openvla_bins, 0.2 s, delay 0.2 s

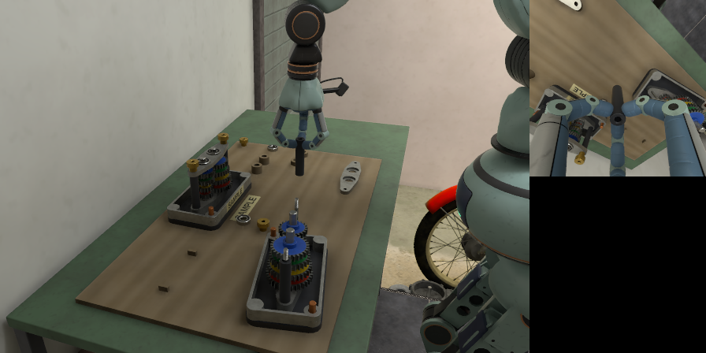R 74 -62 974, 0 89 46, -19 45 -87, 14, tips 0 -15 131, 13 7 132, -13 7 132. Base. Camera 1353, -1 -89 -45

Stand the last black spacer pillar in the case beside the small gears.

124 137 95 128 128 128 0 128 128 128 128 128 128 128 128 128 128 128 128
